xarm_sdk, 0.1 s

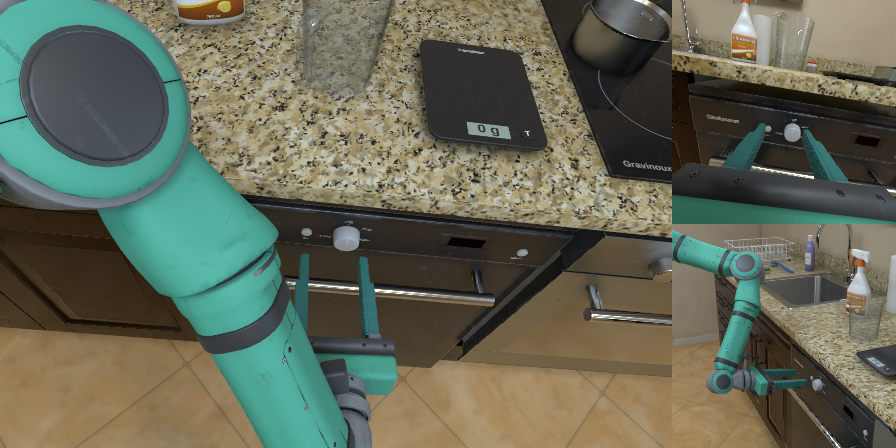R 41 -628 810, 72 -67 -19, -68 -73 1, 68. Camera -124 -390 1342, 33 -45 -83, -68 -73 12
arm.set_servo_cartesian([41.2, -628.4, 810.2, 177.9, -79.3, -40.7])
arm.set_gripper_position(451)

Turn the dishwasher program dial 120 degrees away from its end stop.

arm.set_servo_cartesian([42.8, -631.6, 806.9, 180.6, -79.8, -44.0])
